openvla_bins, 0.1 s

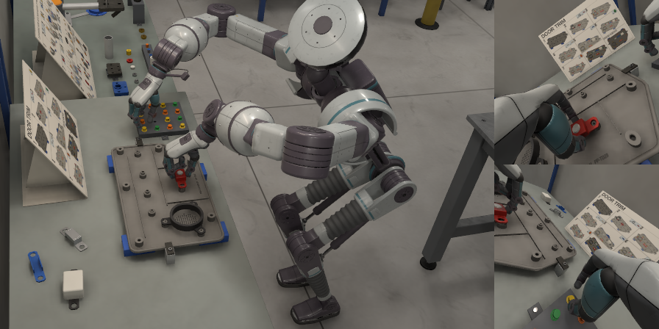R -363 -153 2139, -10 76 64, -72 39 -58, 14, tips 21 34 153, 23 81 154, 8 55 93. L -214 27 1927, -9 76 64, 96 -12 27, 16, tips 22 -32 153, 23 -81 155, 9 -56 79. Base. Camera 1348, 10 -76 -64

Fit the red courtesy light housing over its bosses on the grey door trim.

128 128 128 128 128 128 30 128 128 128 128 128 128 128 128 128 128 129 129 128 128 128 2 128 128 128 128 128 128 128 128 128 128 128 128
